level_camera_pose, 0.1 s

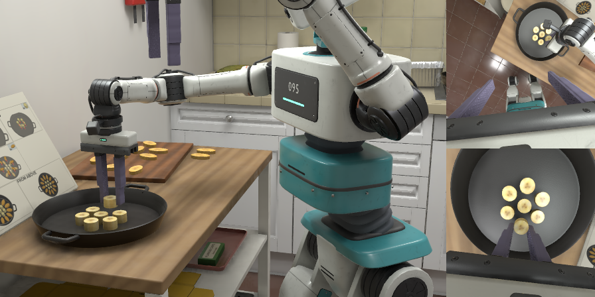R -272 508 1430, 0 100 0, -93 0 36, 32. L -123 151 1293, 0 100 0, -37 0 93, 128. Base. Camera 556, 0 26 97, 100 1 0
R432627608500600500407500536032 L469538573500600500463500593128 B500500500

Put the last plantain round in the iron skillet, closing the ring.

R432632608500600500407500536028
